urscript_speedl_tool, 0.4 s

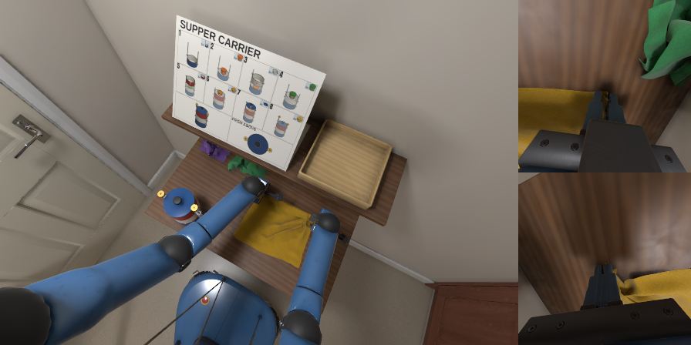R 260 1014 227, 12 96 27, -48 29 -83, 2. L 32 1015 347, 19 95 24, 50 -30 81, 12. Base. Camera 1037, 2 92 40, 100 -2 0

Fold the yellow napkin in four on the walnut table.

speedl(in_tool([0.000, 0.000, 0.000, 0.00, 0.00, 0.00]), a=5) # right
rq_move(223) # right
speedl(in_tool([0.000, 0.000, 0.000, 0.00, 0.00, 0.00]), a=5) # left
rq_move(222) # left
set_base([0.000, 0.000, 0.000])
